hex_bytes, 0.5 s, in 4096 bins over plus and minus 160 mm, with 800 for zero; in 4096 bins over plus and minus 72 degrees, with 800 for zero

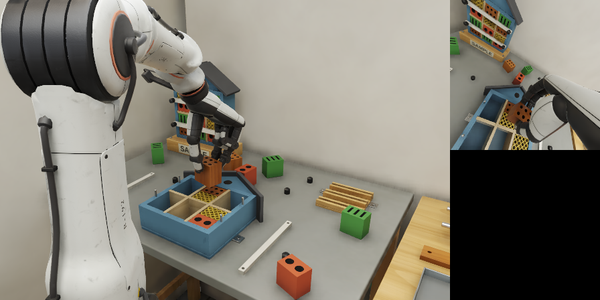R -47 401 866, -9 99 -8, 68 13 72, 35, tips 21 37 176, 33 94 177, 9 93 178, -15 61 79, -31 59 73. Base. Camera 1384, -1 39 92, 100 2 0

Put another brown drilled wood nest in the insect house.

55D81E9267FD7EB728D98800800800800800800800800800800800800800800800800800800
